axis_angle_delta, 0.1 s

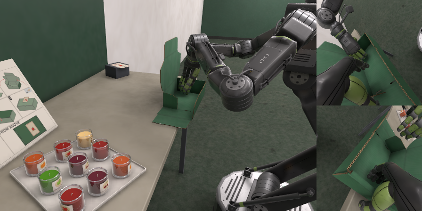R 504 24 807, 29 -13 -95, -17 97 -19, 57, tips 15 11 124, 21 83 125, 4 82 125, -12 83 121, -27 85 109. L 412 224 905, 21 19 -96, -26 96 13, 96, tips 15 12 123, 21 -104 125, 4 -107 125, -13 -107 121, -28 -105 102. Base. Camera 3 1137 1257, 48 -77 -42, -84 -54 2

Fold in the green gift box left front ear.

right position: -0.2 0.3 0.1; rotation: -0.68 0.72 -0.16 4.7; gripper: 5.7; thumb: 0.0 0.0 0.0; index: 0.0 -0.1 0.0; middle: 0.0 0.0 0.0; ring: 0.0 0.0 0.0; little: 0.0 0.0 0.0
left position: -2.7 -0.8 0.5; rotation: -0.98 -0.19 0.00 14.3; thumb: 0.1 -0.1 0.0; index: 0.0 -0.3 -0.1; middle: 0.0 -0.1 0.0; ring: 0.0 0.0 0.0; little: 0.0 0.0 0.0
base: 0.0 0.0 0.0
